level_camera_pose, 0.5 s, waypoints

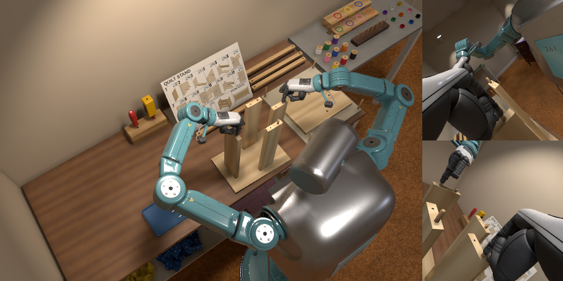R 260 1201 889, -38 93 2, -89 -37 27, 0, tips 21 44 80, 17 49 125, 6 43 75. L 74 1199 742, 34 94 2, -90 33 -27, 0, tips 21 -44 81, 18 -42 122, 6 -43 74. Base. Camera 2397, -2 86 51, 100 2 0
R565800472462593502411463527000t500500500i500500500m500500500 L518800436534594502410533473000t500500500i500500500m500500500 B500500500

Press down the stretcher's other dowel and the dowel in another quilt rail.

R565804473466594500410467528000i500497499 L518803436534594500409532473000t501501499i501503498
